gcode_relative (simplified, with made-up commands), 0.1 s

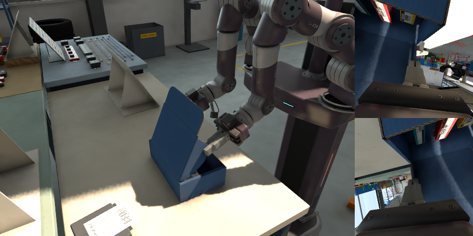R 516 -103 958, 91 -7 -41, 10 99 4, 2. L 515 112 957, 91 7 -40, -10 99 -4, 2. Base. Camera 834 581 1404, -37 -77 -52, -89 45 -3

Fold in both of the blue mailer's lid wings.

T1 G91 G1 X-5.6 Y-0.4 Z-9.4 A-0.6 B-5.0 C1.0 S0.3
T2 G91 G1 X-5.3 Y1.1 Z-9.4 A0.6 B-5.0 C-0.9 S0.0
